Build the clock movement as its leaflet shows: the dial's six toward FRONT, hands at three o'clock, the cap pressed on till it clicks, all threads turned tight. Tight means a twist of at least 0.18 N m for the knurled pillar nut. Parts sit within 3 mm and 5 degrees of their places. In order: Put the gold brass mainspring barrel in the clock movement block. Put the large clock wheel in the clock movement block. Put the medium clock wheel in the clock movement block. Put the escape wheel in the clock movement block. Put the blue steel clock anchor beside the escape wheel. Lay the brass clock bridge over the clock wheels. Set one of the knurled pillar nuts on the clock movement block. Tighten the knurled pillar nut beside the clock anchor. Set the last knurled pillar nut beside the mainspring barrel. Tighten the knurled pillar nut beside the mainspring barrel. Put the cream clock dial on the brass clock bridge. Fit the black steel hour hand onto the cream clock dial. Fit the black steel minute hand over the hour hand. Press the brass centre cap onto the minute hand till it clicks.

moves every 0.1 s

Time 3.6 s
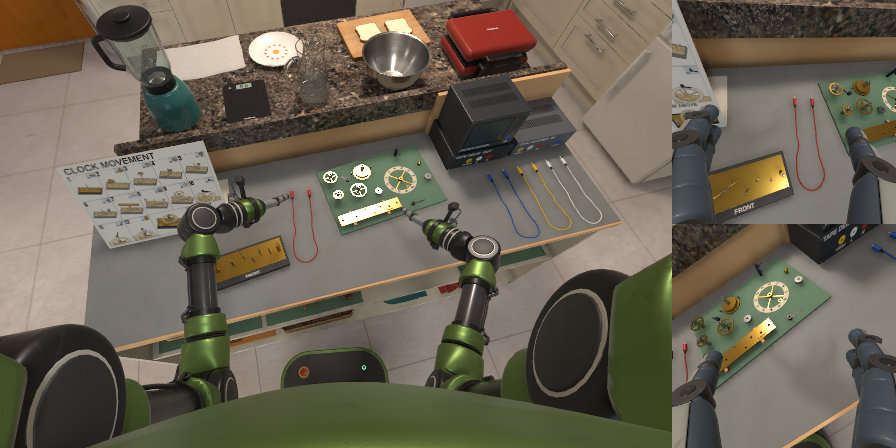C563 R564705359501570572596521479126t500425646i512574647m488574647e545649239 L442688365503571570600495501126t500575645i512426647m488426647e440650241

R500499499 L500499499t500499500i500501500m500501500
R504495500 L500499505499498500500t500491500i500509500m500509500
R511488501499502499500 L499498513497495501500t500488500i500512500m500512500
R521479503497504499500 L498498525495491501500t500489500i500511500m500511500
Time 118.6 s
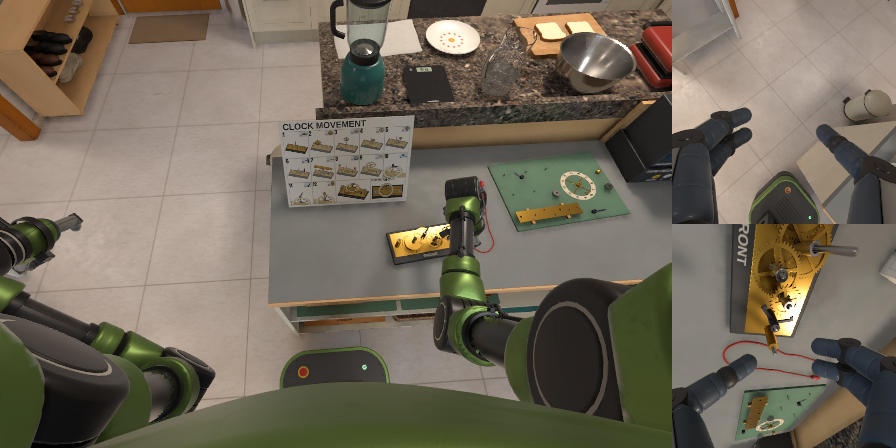C563 R592719359515592536449476582051t500466632i512533633m488534632e555648270 L356642314459584536566500575067t500543645i512459647m488459647e427649249

R500496498512500497500
R500498499508500498500
hold
R500499499501500500500
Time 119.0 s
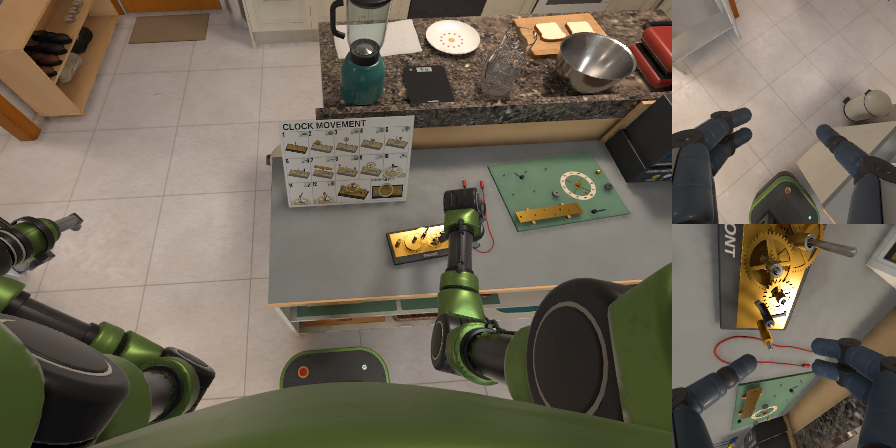C563 R592718359518587547448468579051t500466632i512533633m488534632e553649264 L356642314459584536566500575067t500543645i512459647m488459647e427649249

hold
hold
hold
R501500499 B500495500
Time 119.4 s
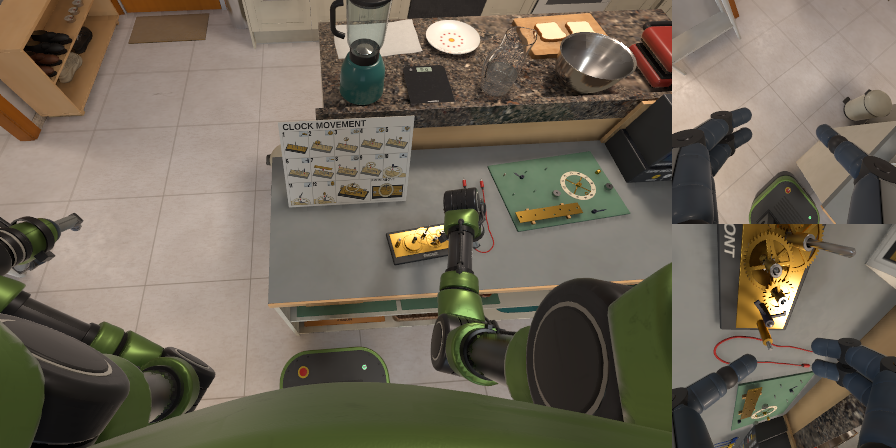C563 R592718359518587547448468579051t500466632i512533633m488534632e553649264 L356642314459584536566500575067t500543645i512459647m488459647e427649249

B500486500
B500475500
B500465499
B500457499
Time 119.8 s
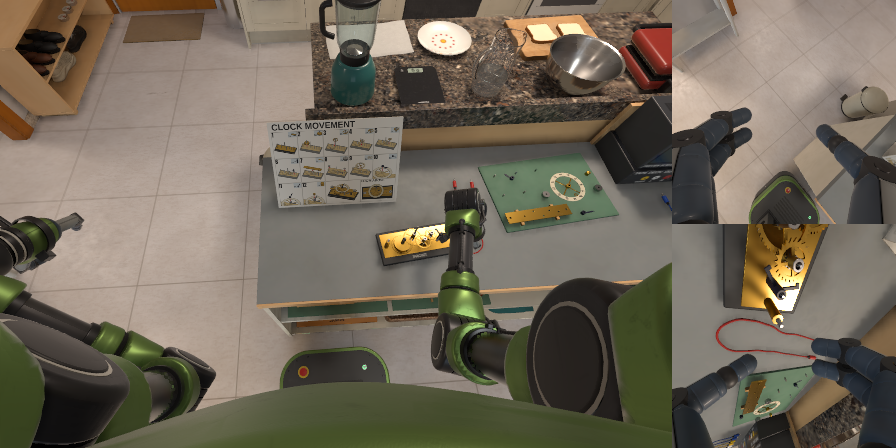C563 R593718359518587547448468579051t500466632i512533633m488534632e553649264 L358642314460584536566499575067t500543645i512459647m488459647e427649249

B500450499
R501500499 B500444498
B500439498
B500437499
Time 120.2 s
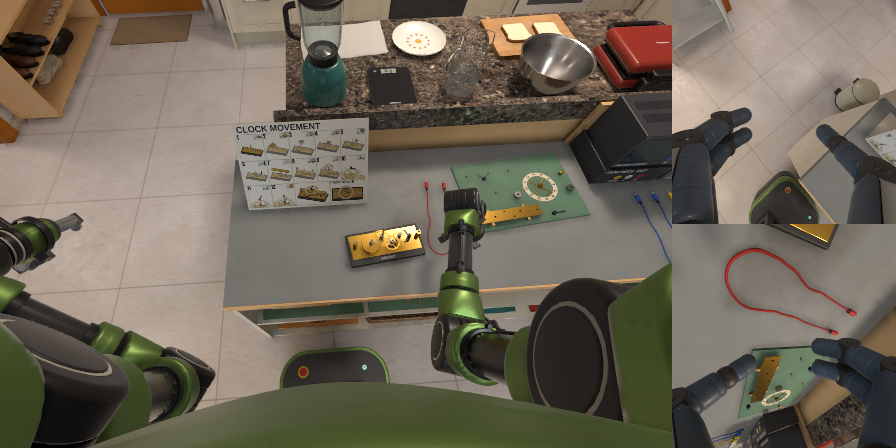C563 R592718359518587547448468579051t500466632i512533633m488534632e550649264 L357642314459584536566500575067t500543645i512459647m488459647e424649249

B500436499
B500436498
B500438498
B500442499
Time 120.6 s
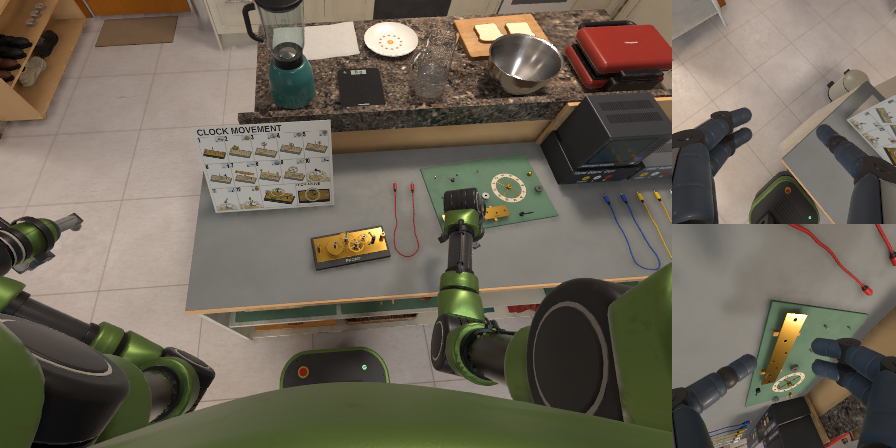C563 R591718359518587547448468579051t500466632i512533633m488534632e549649264 L356642314459584536566500575067t500543645i512459647m488459647e423649248

B500448499
B500454499
B500462499
B500471500
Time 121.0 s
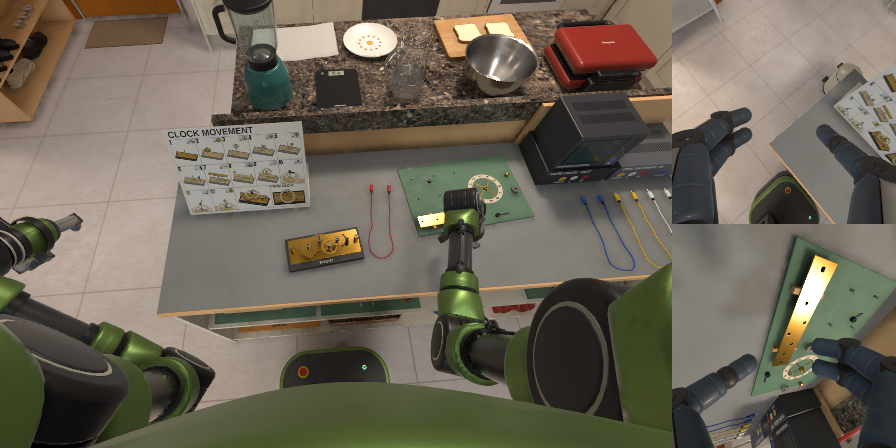C563 R591718359517587547448468579051t500466632i512533633m488534632e550649264 L356642314459584536566500575067t500543645i512459647m488459647e424649249

B500481500
B500491500
hold
hold
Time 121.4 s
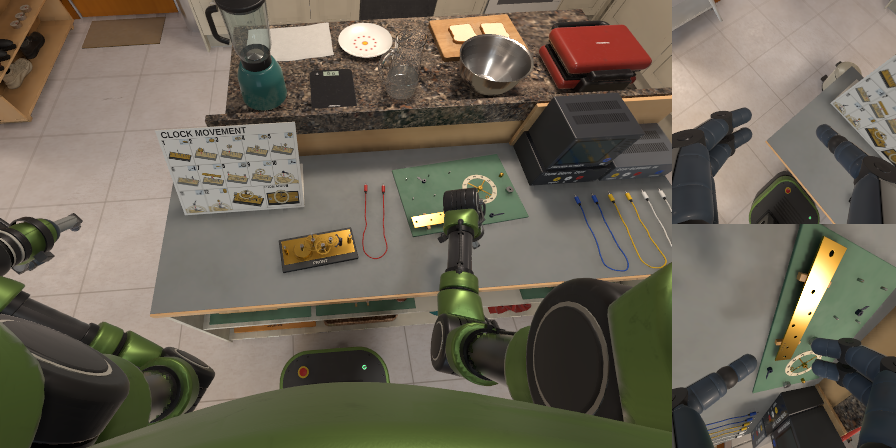C563 R591718359518587547448468579051t500466632i512533633m488534632e552649264 L356642314459584536566500575067t500543645i512459647m488459647e425649249

hold
hold
hold
R502501500501504502500
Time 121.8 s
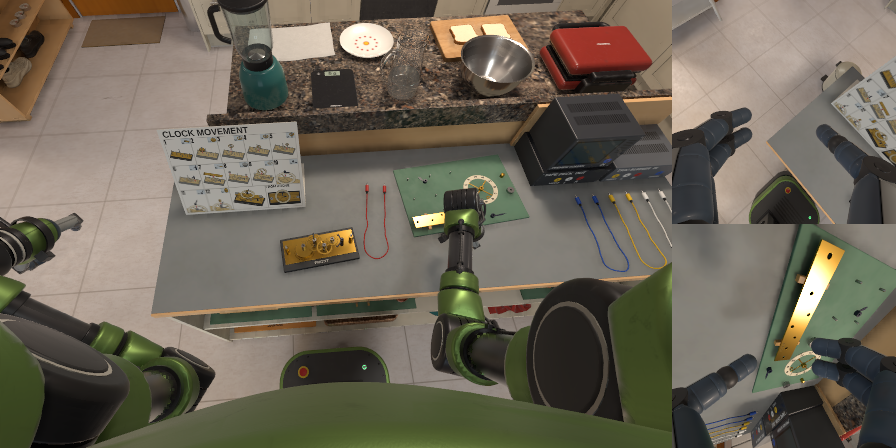C563 R592718359518587547448468579051t500466632i512533633m488534632e553649264 L356642314459584536566500575067t500543645i512459647m488459647e427649249

R501501501502509504500
R500501502503516506500
R499502503504521508500
R499503505506526510500
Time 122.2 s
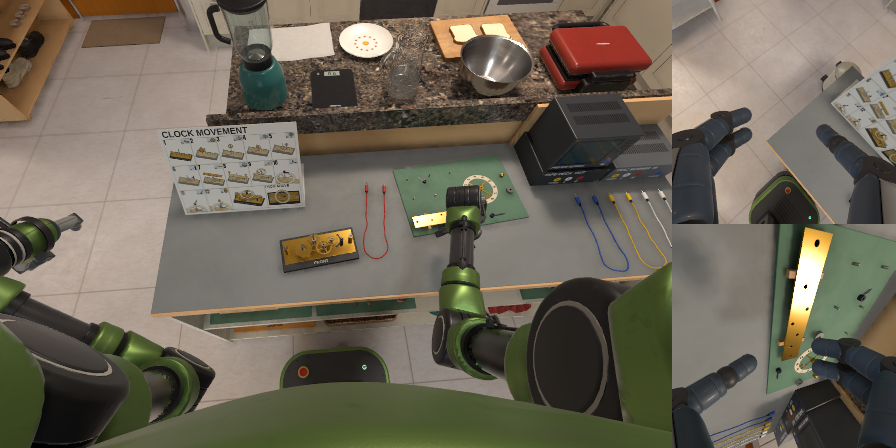C563 R592719360521586546468461586051t500466632i512533633m488534632e554648266 L356642314459584536566500575067t500543645i512459647m488459647e427649249

R500503506506529511500
R500504506507531512500
R500503506507532512500
R500503506507532512500
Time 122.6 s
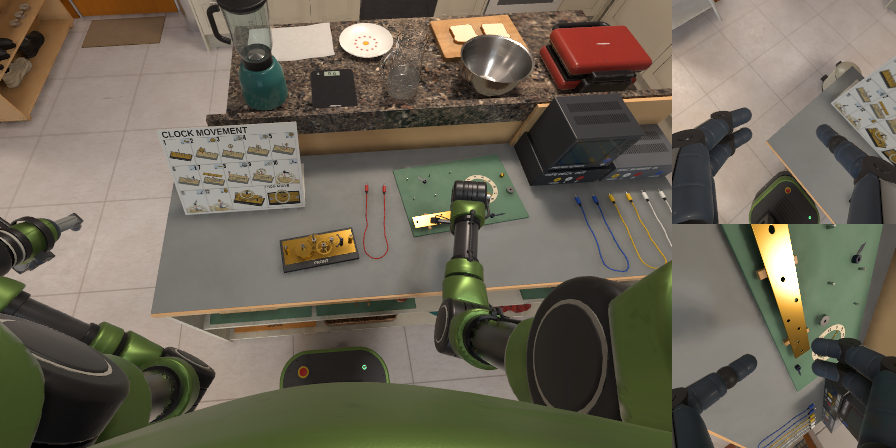C563 R591720362526585545508452587051t500466632i512533633m488534632e555647270 L356642314459584536566500575067t500543645i512459647m488459647e427649249

R500503506507532513500
R500503506507532513500
R500504506508532512500
R500503506508532512500
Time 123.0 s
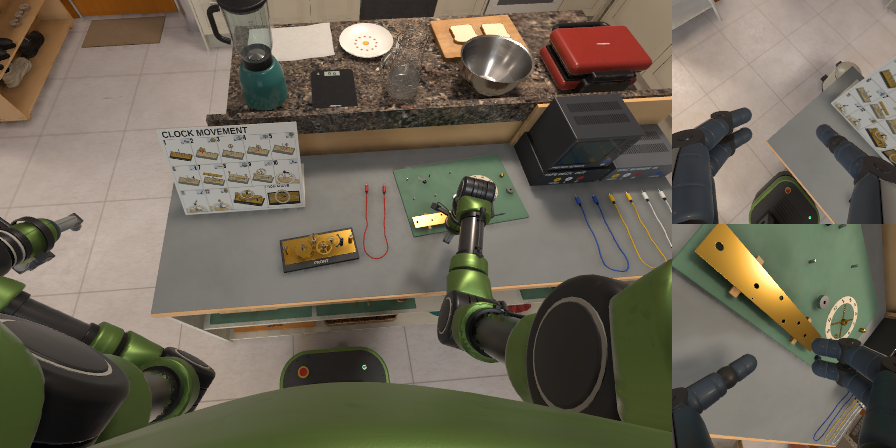C563 R592722365531586541548449571051t500466632i512533633m488534632e557647274 L356642314459584536566500575067t500543645i512459647m488459647e427649249

R500503506509532511500
R500503506509532511500
R500504506509532511500
R500503506509532511500
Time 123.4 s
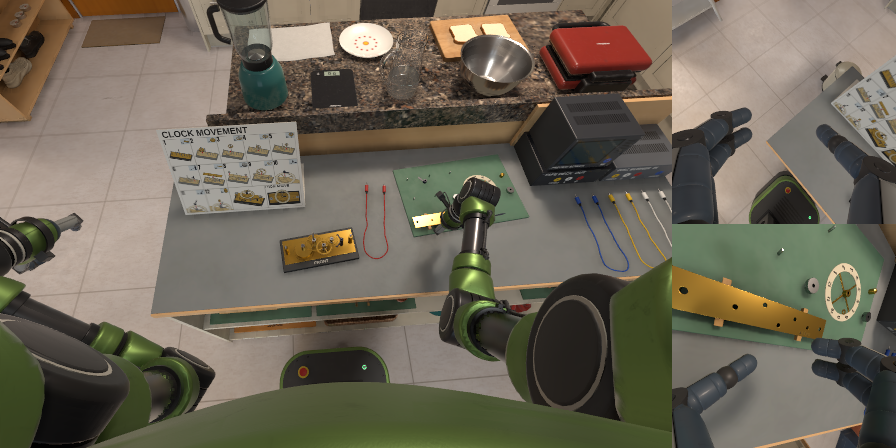C563 R592723367535586537577451540051t500466632i512533633m488534632e558646274 L356642314459584536566500575067t500543645i512459647m488459647e427649249

R500503506509532511500
R500503506509532511500
R500503506509532511500
R499503506509532511500
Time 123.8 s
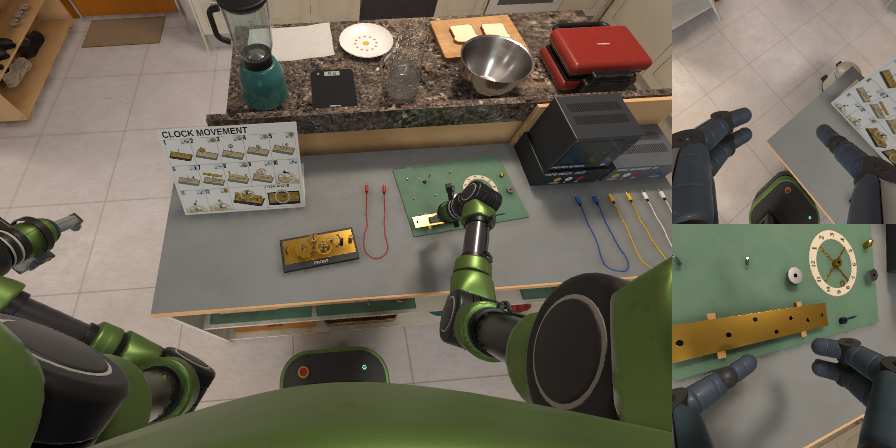C563 R592724370538587531592460501051t500466632i512533633m488534632e559646274 L356642314459584536566500575067t500543645i512459647m488459647e427649249

R499504506509532511500
R500504506508532511500
R500503506506532512500
R501502507505532513500
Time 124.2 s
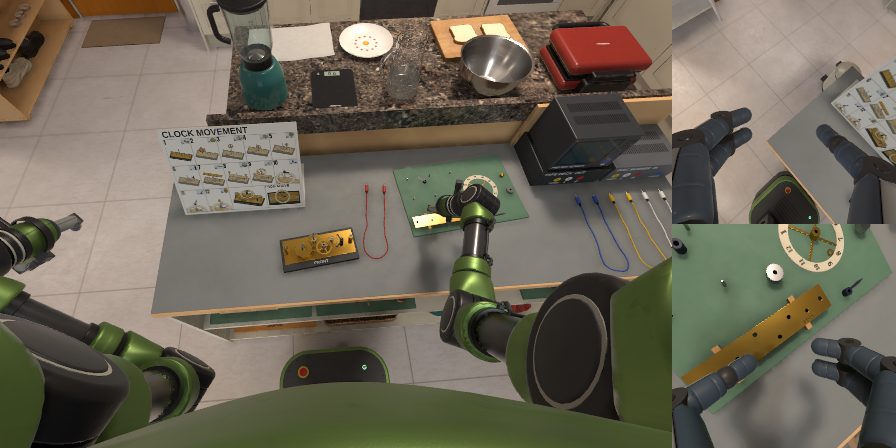C563 R591726372536590524589475461051t500466632i512533633m488534632e559646274 L356642314459584536566500575067t500543645i512459647m488459647e427649249

R500503507504532513500
R500504507503531514500
R499505506501531514500
R499505506500531515500
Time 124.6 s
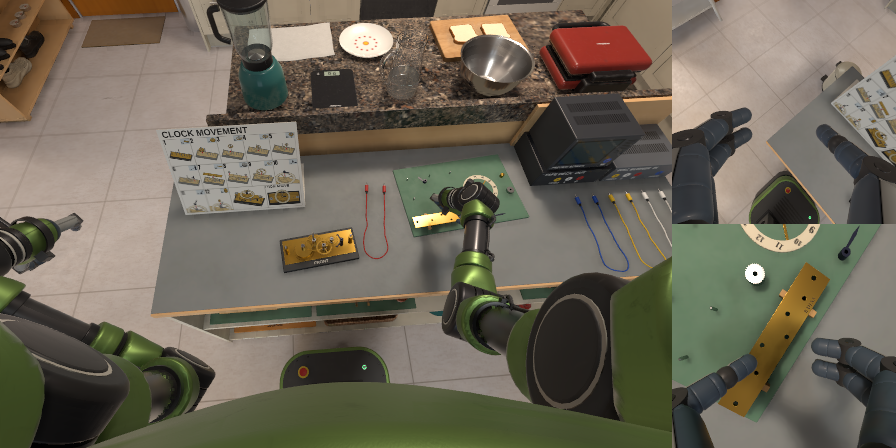C563 R591728374529595515573488432051t500466632i512533633m488534632e560645277 L356642314459584536566500575067t500543645i512459647m488459647e427649249

R499506506499531516500
R500507505499531516500
R501508504498530516500
R501510503498527514500
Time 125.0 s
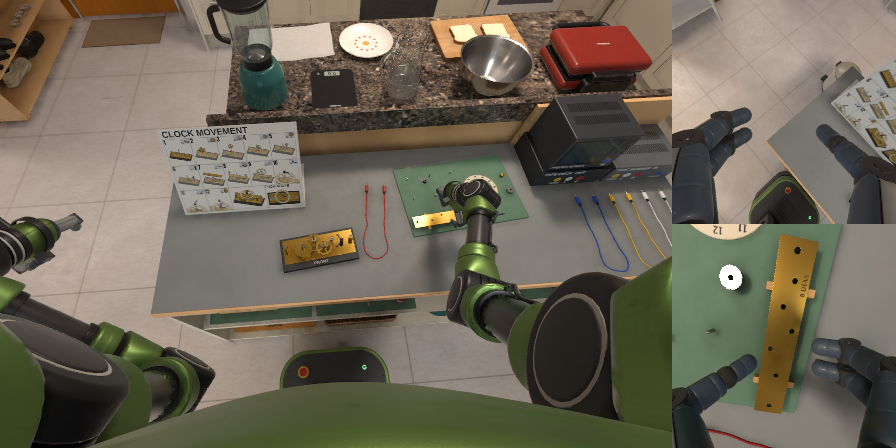C563 R591731376511599504539499408051t500466632i512533633m488534632e562643282 L356642314459584536566500575067t500543645i512459647m488459647e427649249

R501511502498523512500
R500510500499517509500
R500508499499513507500
R500505499
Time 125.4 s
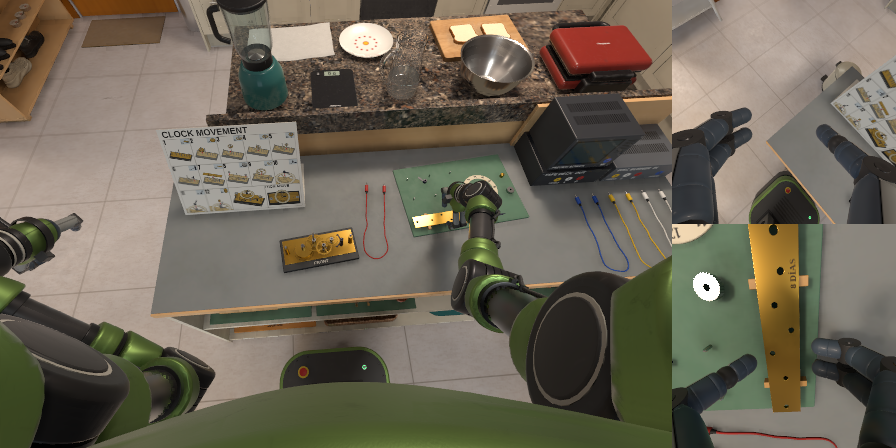C563 R590735377501600501519500402051t500466632i512533633m488534632e564641286 L356642314459584536566500575067t500543645i512459647m488459647e427649249

R500502499500503502500
R500500499
hold
hold
R499504499
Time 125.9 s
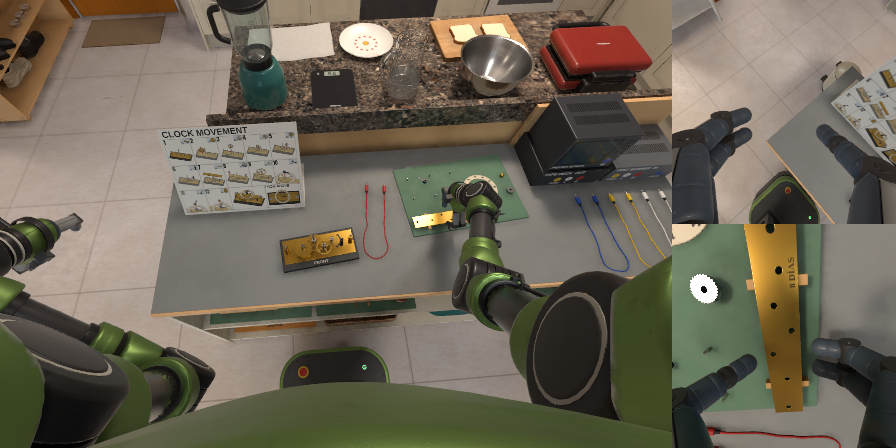C563 R590735377500600501518501402051t500466632i512533633m488534632e565641287 L356642314459584536566500575067t500543645i512459647m488459647e427649249

R499508499
R499512500
R499513500
R500512500
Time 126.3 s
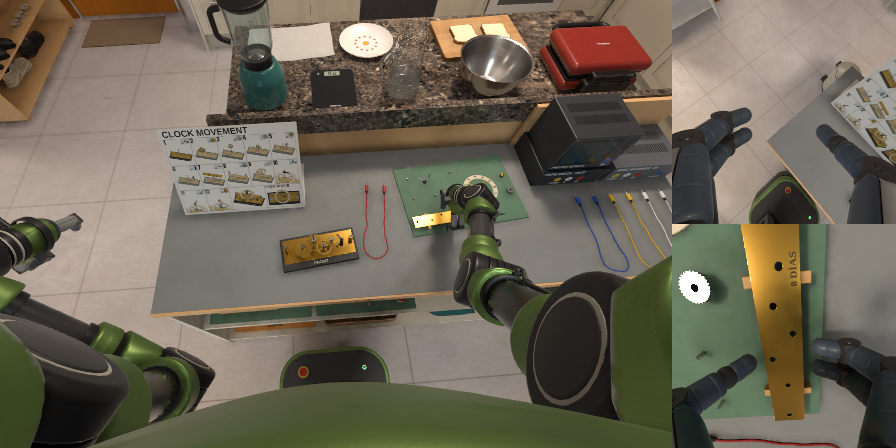C563 R590739377500600501518501402051t500466632i512533633m488534632e566639290 L356642314459584536566500575067t500543645i512459647m488459647e427649249

R500509499
R500505499
hold
hold
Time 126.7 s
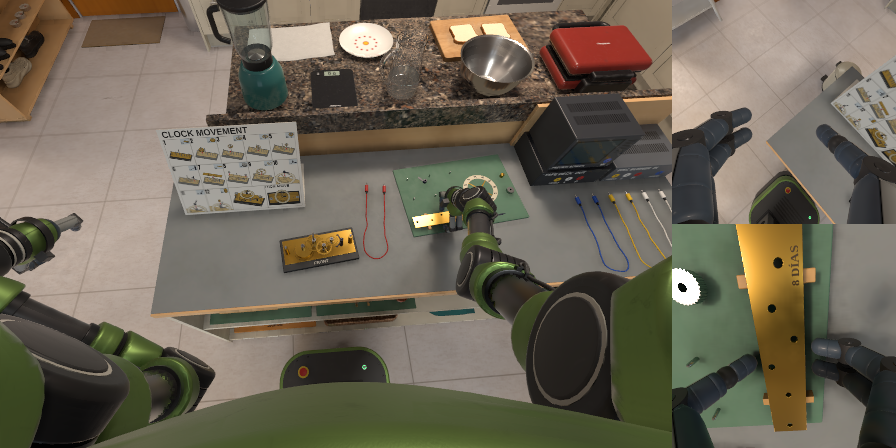C563 R590741377500600501518501402051t500466632i512533633m488534632e567638292 L356642313459584536566500575067t500543645i512459647m488459647e427649248

R500499499
hold
Rt500504498i500496498m500495498
Rt500505498i500495498
hold
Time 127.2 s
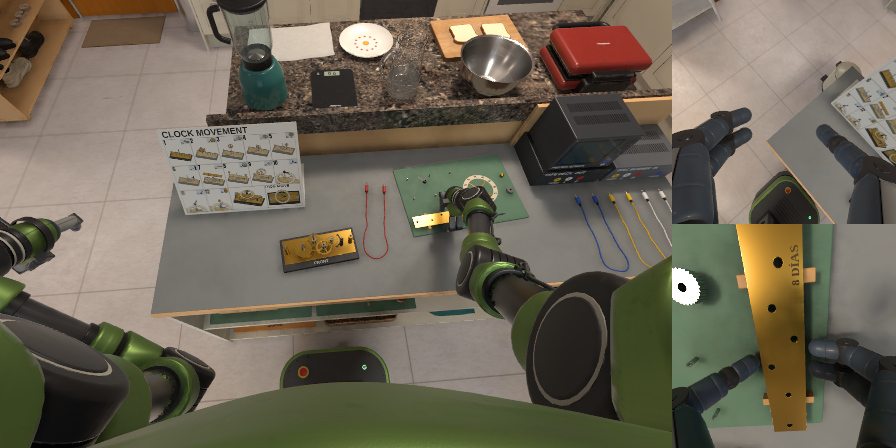C563 R590742377500600501518501402046t500468630i512531631m488531631e567638292 L356642314459584536566500575067t500543645i512459647m488459647e427649249

Rt500503499i500497499m500495500
Rt500506500i500495500m500495500
Ri500495500m500495500
Rt500501500i500495500m500495500
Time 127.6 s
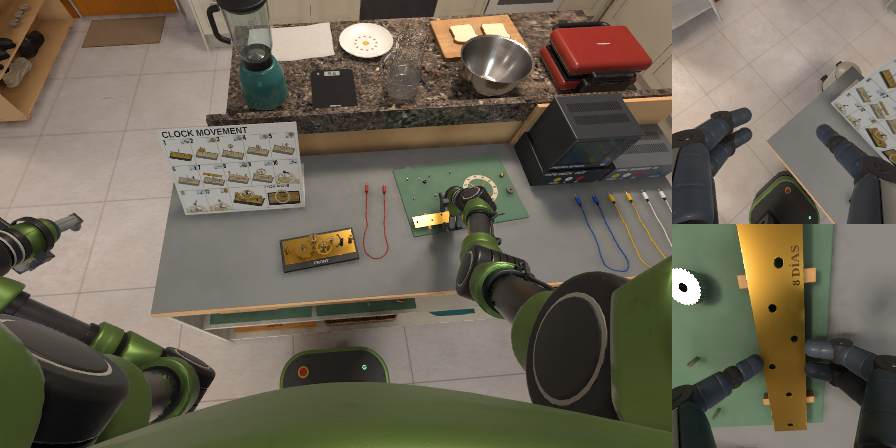C563 R590741377500600501518501402037t500473630i512526631m488526631e567638292 L356642314459584536566500575067t500543645i512459647m488459647e427649249

Rt500504498i500497499m500497499
Rt500505497
R500499499m500497499
Rm500497499
R500499499i500497499
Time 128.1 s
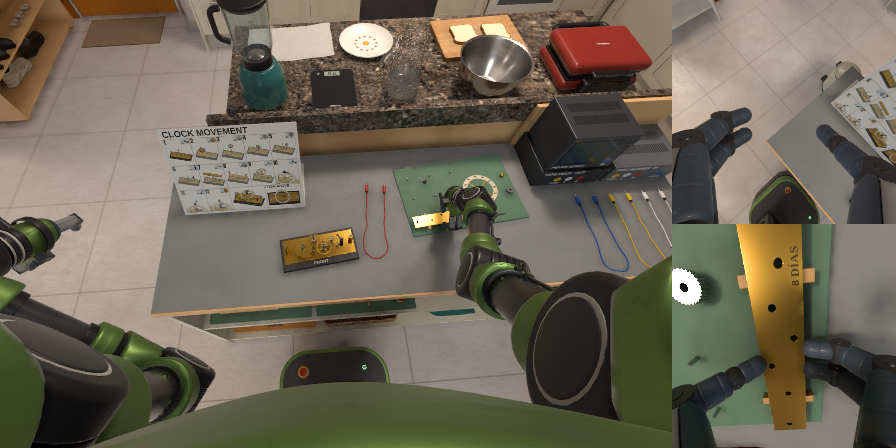C563 R590741377500600501518501402032t500476628i512525630m488525631e567638292 L356642314459584536566500575067t500543645i512459647m488459647e427649249

hold
R500499499
hold
Rt500502500
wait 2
Rt500503499i500497499m500497499
Rt500504499m500496499
R500499499i500496499
Rt500505499
Rt500506498i500495499m500495499
Ri500495498m500494498
R500499499t500507497i500494498
hold
Rt500509496i500493497m500493497
hold
Rt500510495i500492497m500492497
hold
Rt500511495i500491497m500491497
hold
Rt500512494m500490496
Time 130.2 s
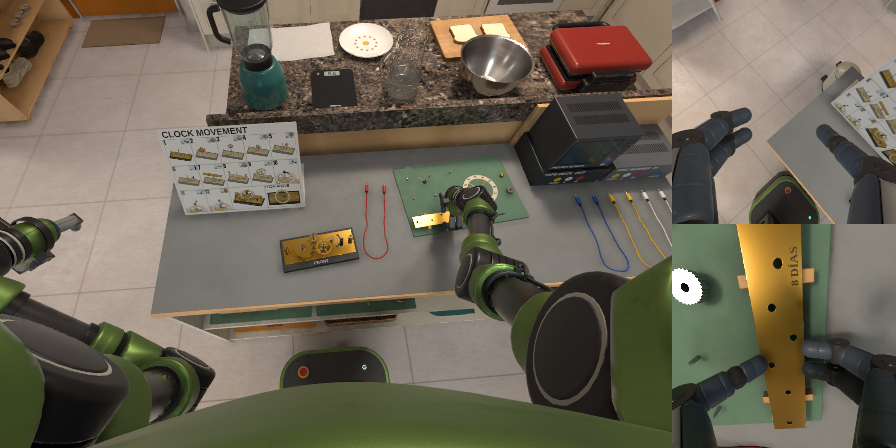C563 R590741377500600501518501402031t500477629i512524631m488524631e566638291 L356642314459584536566500575067t500543645i512459647m488459647e427649249

hold
Rt500513493i500490496m500489496
hold
Rt500514492i500489495m500488495
hold
R500498499t500515491i500488495
hold
R500497499t500516490m500487494
R500496499
R500494499t500517490i500486494m500486494
R500494500
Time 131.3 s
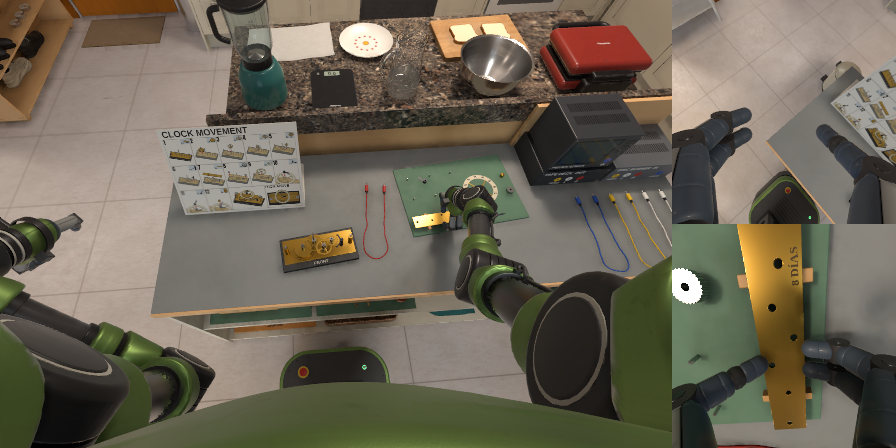C563 R590740377500600500518500402031t500477628i512524631m488524631e566639290 L356642313459584536566500575067t500543645i512459647m488459647e427649248

R500493499t500518489m500485493
R500492499
R500490499t500519488i500484493m500484492
R500489499
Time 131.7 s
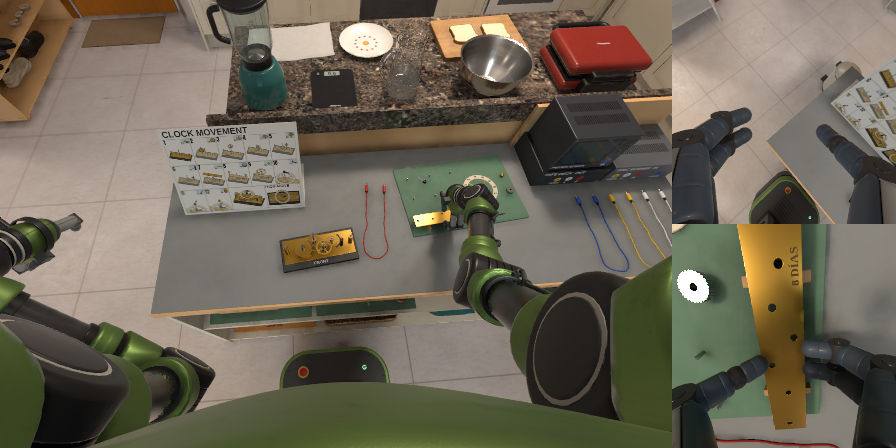C563 R590738377500600501518501402031t500477628i512525631m488524631e565640289 L356642313459584536566500575067t500543645i512459647m488459647e427649248

R500488499
R500489499
R500491499
R500493499
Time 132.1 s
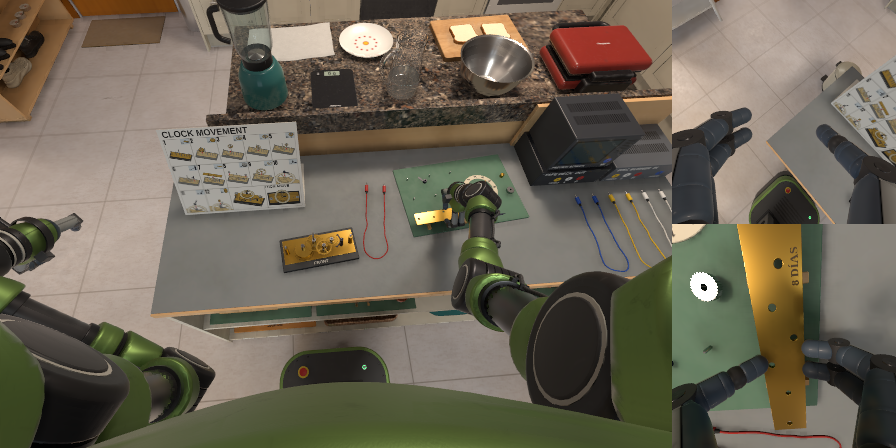C563 R590735377500600501518501402031t500477628i512525631m488524631e565641287 L356642313459584536566500575067t500543645i512459647m488459647e427649248

hold
hold
hold
R499493499501495497500
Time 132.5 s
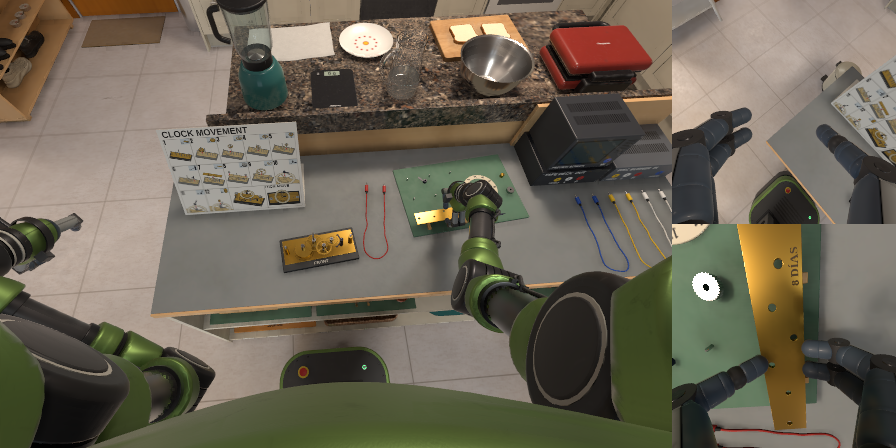C563 R590734377500600501518501402031t500477628i512525631m488524631e564641286 L356642313459584536566500575067t500543645i512459647m488459647e427649248

R499489499502489495500
R497484499502481492500
R494483500503475490500
R489483502503468488500
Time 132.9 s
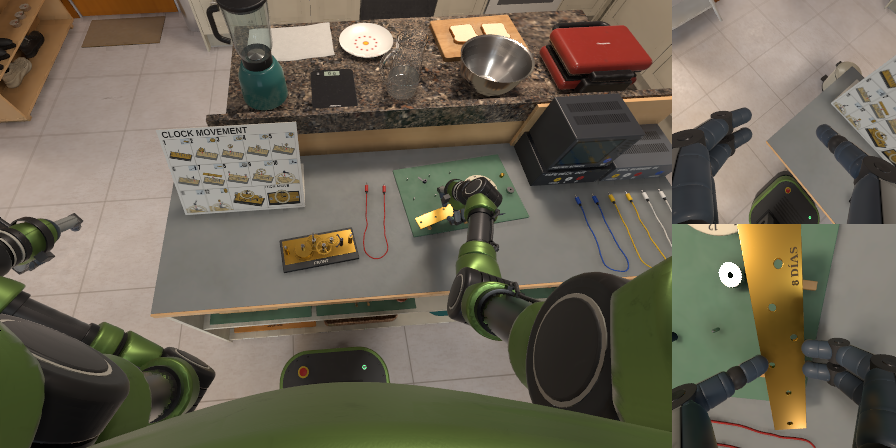C563 R589729377509599505541500409031t500477628i512525631m488524631e562643283 L356642313459584536566500575067t500543645i512459647m488459647e427649248

R485485504504463486500
R479488506504460484500
R475490507504458484500
R472492508503457485500
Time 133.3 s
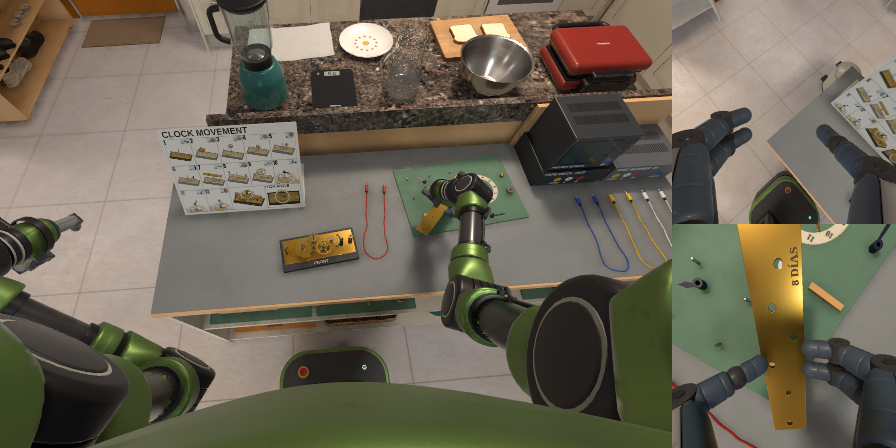C563 R582725380523596517579492440031t500477628i512524631m488524631e559644280 L356642313459584536566500575067t500543645i512459647m488459647e427649248

R471494508503456485500
R469496508502456486500
R469496508502455486500
R468496508501455487500
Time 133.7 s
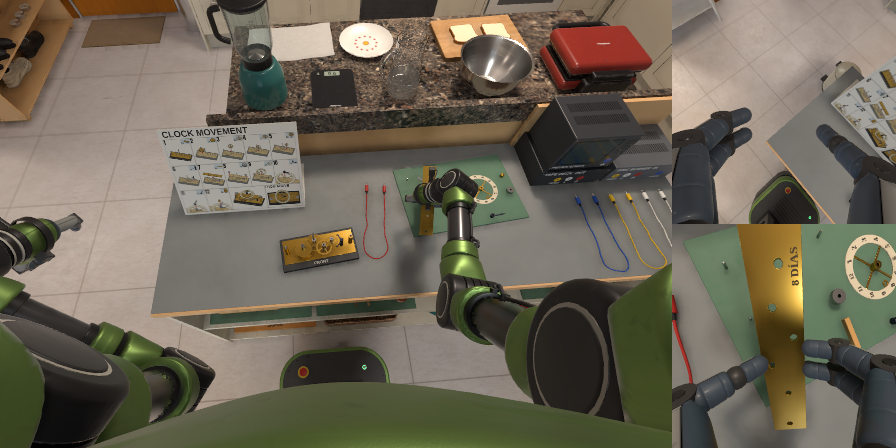C563 R572724383526591532596478483031t500477628i512524631m488524631e557644281 L356642313459584536566500575067t500543645i512459647m488459647e427649248

R467497508501455487500
R467498507500456488500
R467498506500456487500
R467497506499456487500
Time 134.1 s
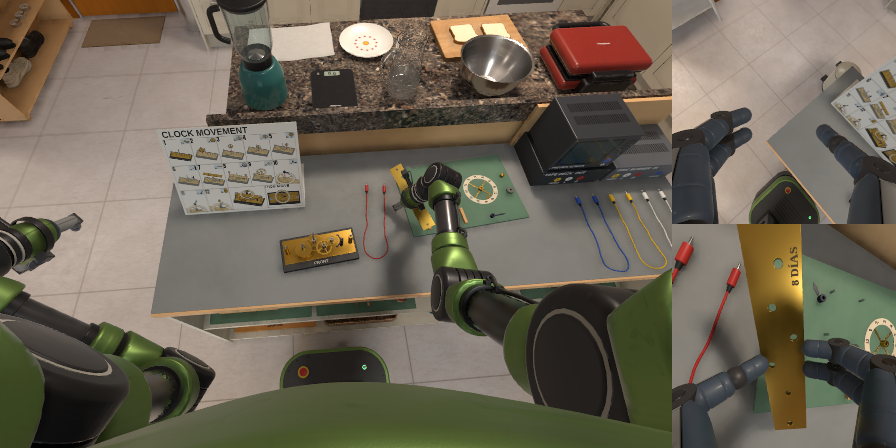C563 R559724387518587547583461541031t500477628i512524631m488524631e554643285 L356642313459584536566500575067t500543645i512459647m488459647e427649248

R467497506499455487500
R467496506499455488500
R466496504499455488500
R466494504500456488500
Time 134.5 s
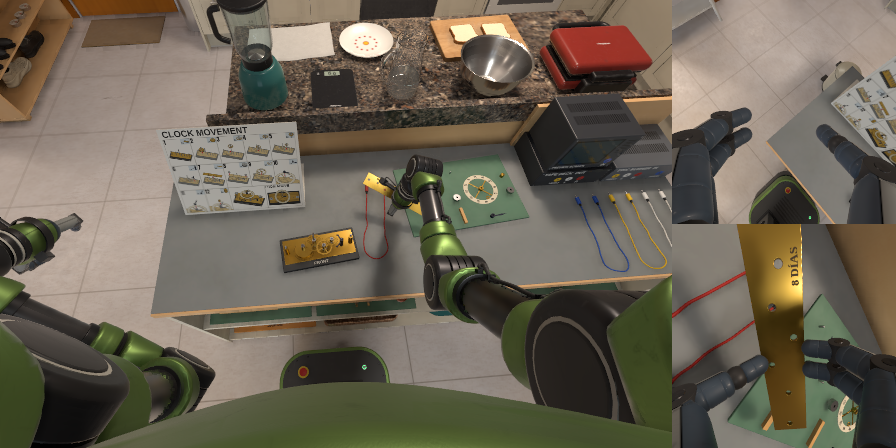C563 R548723389506585552548452574031t500477628i512524631m488524631e551640291 L356642313459584536566500575067t500543645i512459647m488459647e427649248

R466493503500456488500
R467491503501456488500
R467490501501455489500
R467488501503455489500
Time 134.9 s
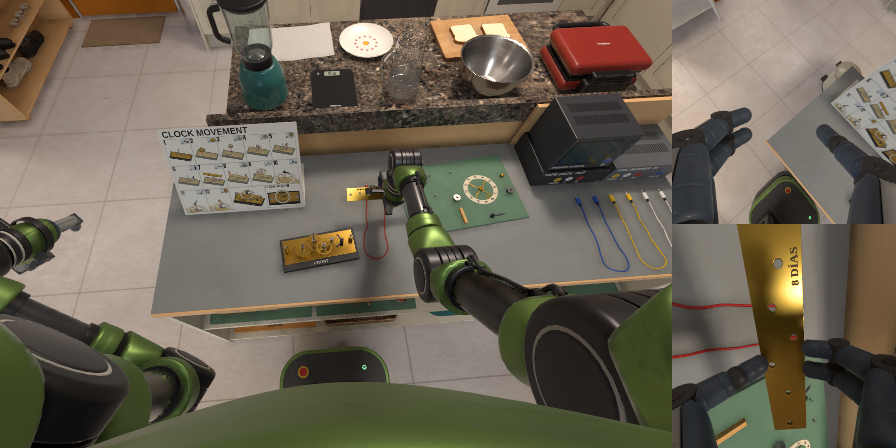C563 R534720391487585550488448585031t500477628i512524631m488524631e547638294 L356642313459584536566500575067t500543645i512459647m488459647e427649248

R467487500504455489500
R467486498504456489500
R467485495505456489500
R468485493506456489500
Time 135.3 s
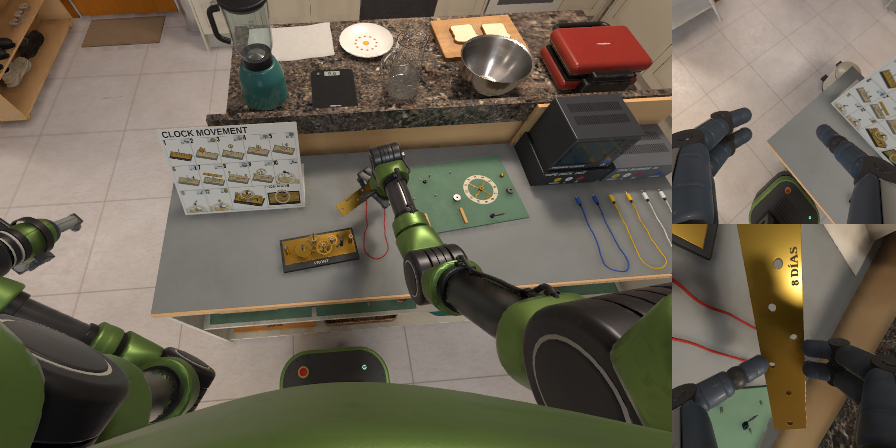C563 R522716390472586544439449561031t500477628i512524631m488524631e542638294 L356642313459584536566500575067t500543645i512459647m488459647e427649248

R468485490506455489500
R468485487506455489500
R468486483507455489500
R468488478507456489500
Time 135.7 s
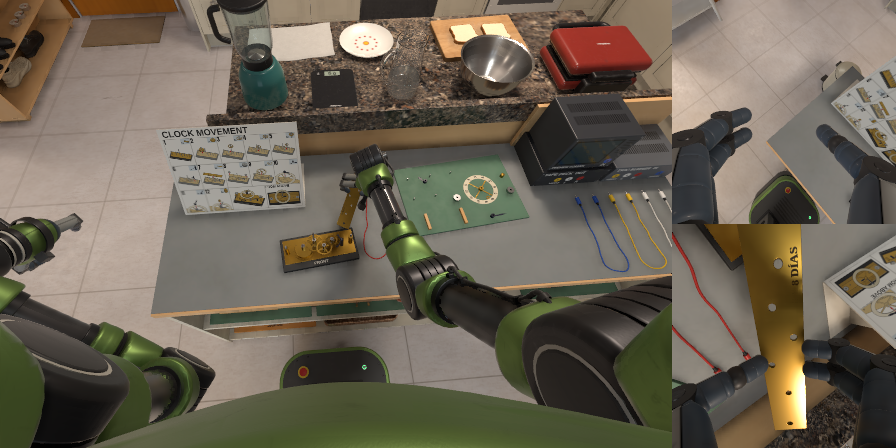C563 R511712386464587534413456520031t500477628i512524631m488524631e539641289 L356642313459584536566500575067t500543645i512459647m488459647e427649248

R468488475507456489500
R469490470507456488500
R470491467507456488500
R472493464507456488500
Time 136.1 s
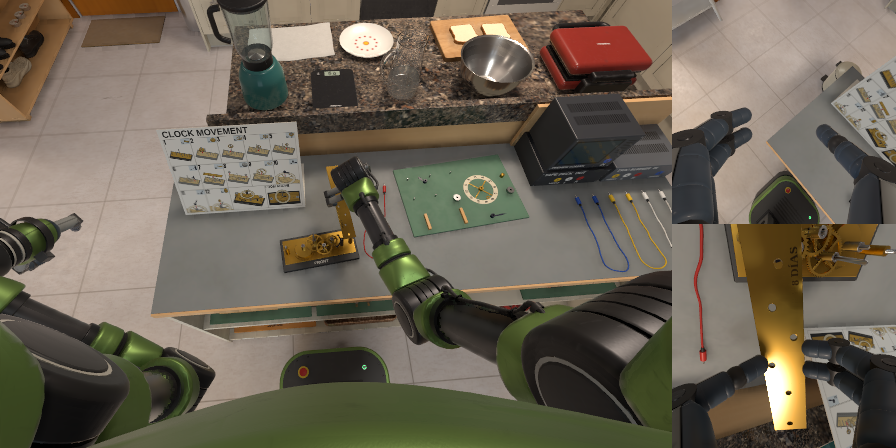C563 R498708375462591518412472461031t500477628i512524631m488524631e538644279 L356642313459584536566500575067t500543645i512459647m488459647e427649248

R473494463506456488500
R474496462506456487500
R475497463506456486500
R476500463505456485500
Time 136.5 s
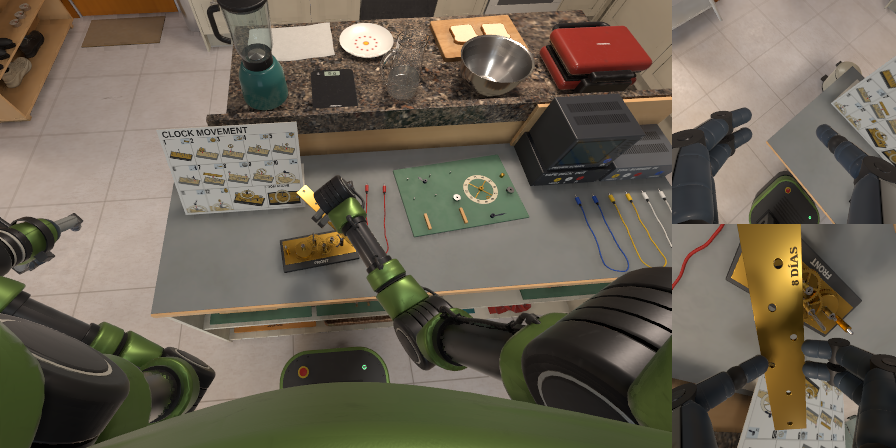C563 R490707363470595508438487423031t500477628i512524631m488524631e538647270 L356642314459584536566500575067t500543645i512459647m488459647e427649249

R478503465504457485500
R481507470504458485500
R485510475503461486500
R490512483503465487500
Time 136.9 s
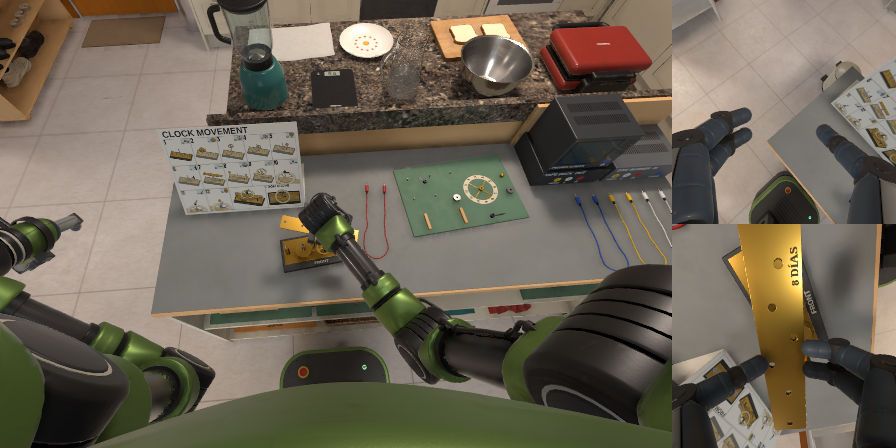C563 R482711352489599501490499401031t500477628i512524631m488524631e539648265 L356642314459584536566500575067t500543645i512459647m488459647e427649249

R494514489502471489500
R497513494502477491500
R499510497501484494500
R500506499501491497500
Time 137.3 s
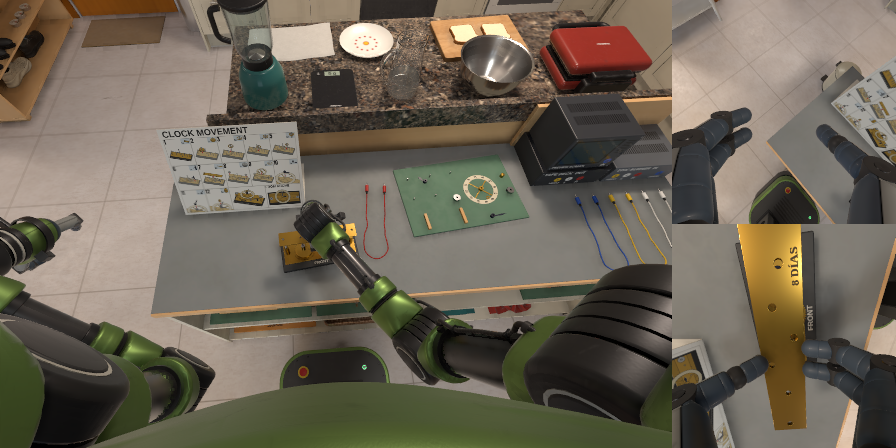C563 R481715350500600501517501401031t500477628i512524631m488524631e538648265 L356642314459584536566500575067t500543645i512459647m488459647e427649249

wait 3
R502498499500500500500
hold
hold
R502499499
R502501499
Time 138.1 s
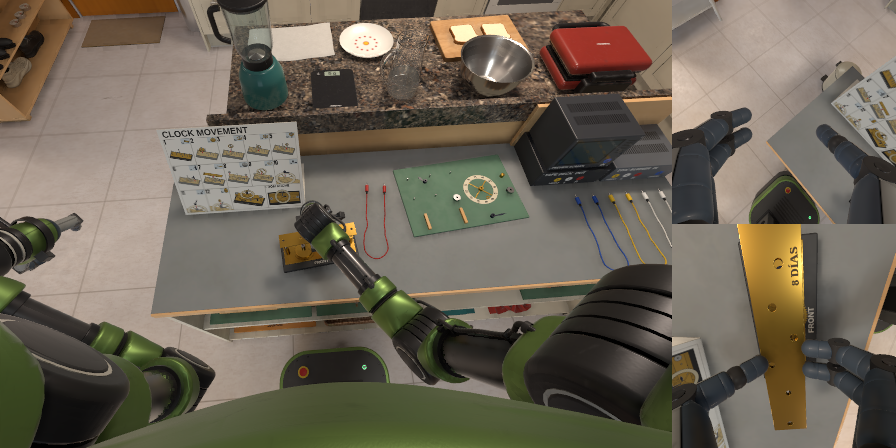C563 R481716350500600501519501402031t500477628i512524631m488524631e538648265 L356642314459584536566500575067t500543645i512459647m488459647e427649249

R502502499500499499500
R501503499
R500503500
R501503500
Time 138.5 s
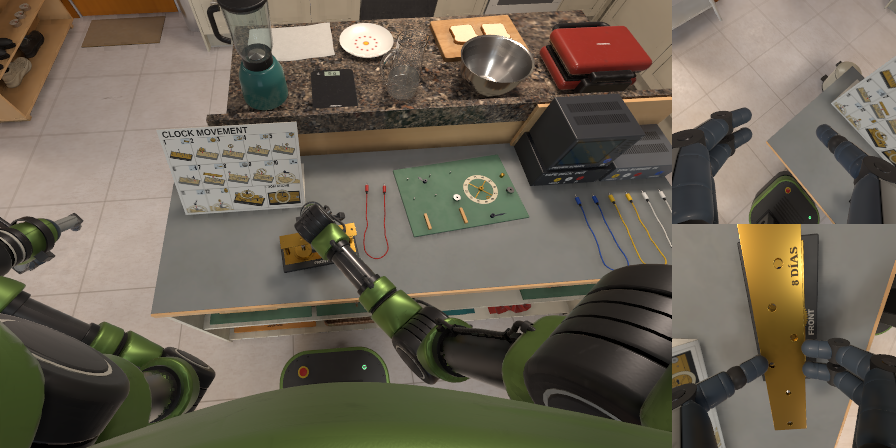C563 R481718350501600501519501402031t500477628i512524631m488524631e538648265 L356642314459584536566500575067t500543645i512459647m488459647e427649249

R501502499
hold
hold
R501499499
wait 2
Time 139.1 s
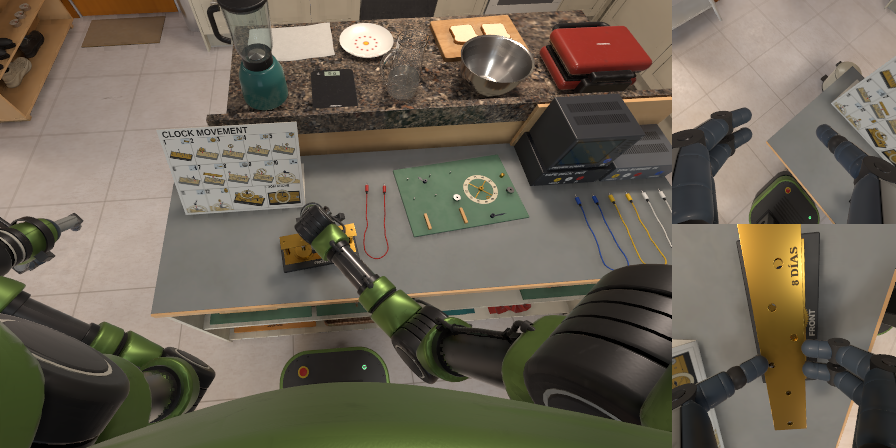C563 R481719350501600501520501402031t500477628i512524631m488524631e538648265 L356642314459584536566500575067t500543645i512459647m488459647e427649249

hold
hold
hold
R502498499
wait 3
R501499499
R501500499
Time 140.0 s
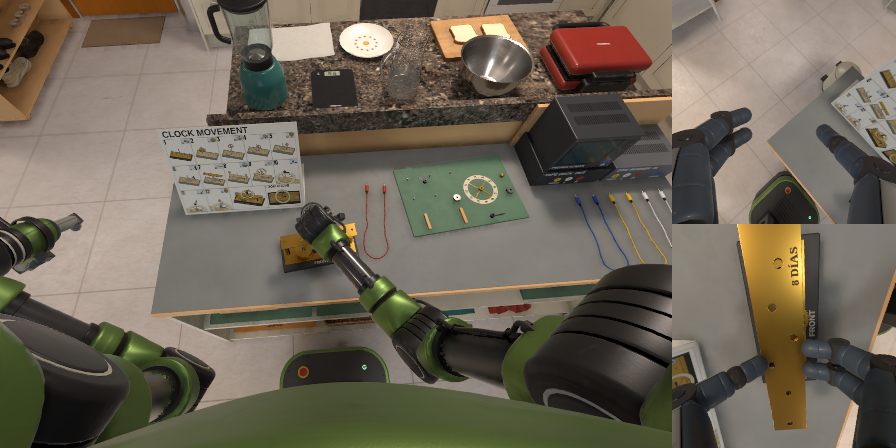C563 R482719350501600501520501402031t500477628i512524631m488524631e538648265 L356642314459584536566500575067t500543645i512459647m488459647e427649249

R501502499
R501503499
R501504499
R501505499
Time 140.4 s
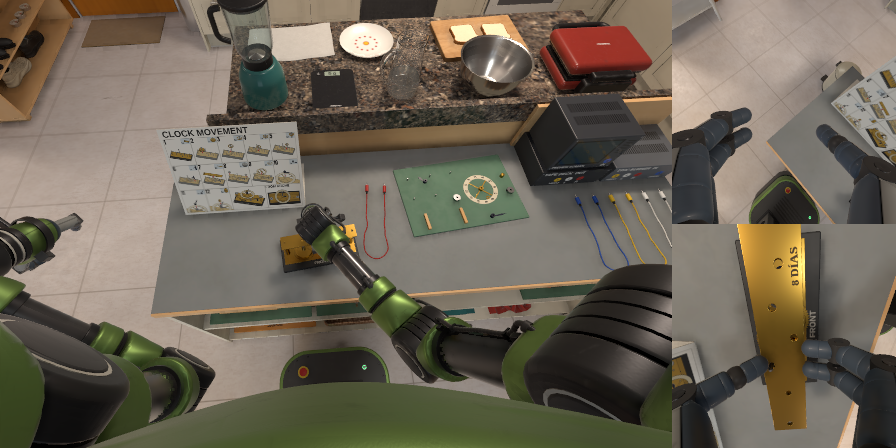C563 R482720350501600501519501402031t500477628i512524631m488524631e538648265 L356642314459584536566500575067t500543645i512459647m488459647e427649249

R501505499
R501505499
R501505499
R501506499
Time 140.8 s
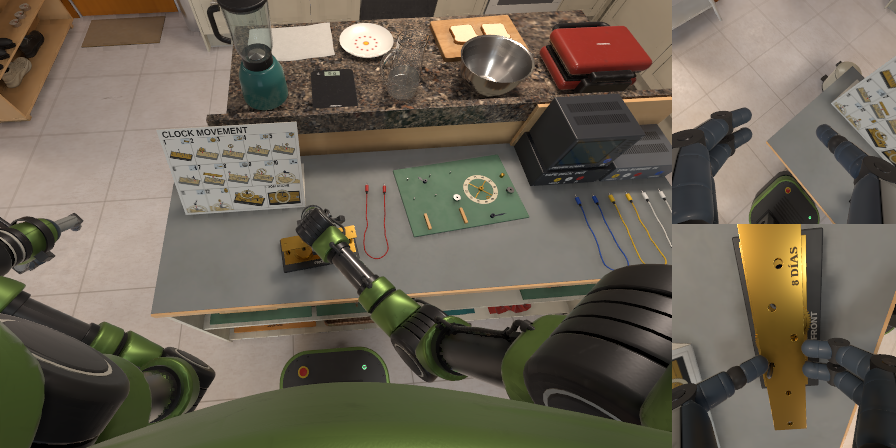C563 R482722350501600501520501402031t500477628i512524631m488524631e537648266 L356642314459584536566500575067t500543645i512459647m488459647e427649249

R501506499
R501505499
R501505499
R501505499
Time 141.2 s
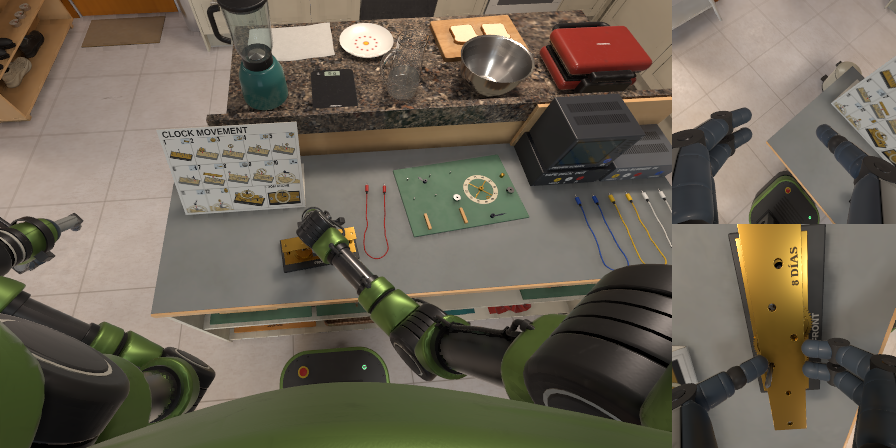C563 R482725350501600501519501402031t500477628i512524631m488524631e537648266 L356642314459584536566500575067t500543645i512459647m488459647e427649249

R501505499
R501505499
R501505499i500483492m500483493
R501505499
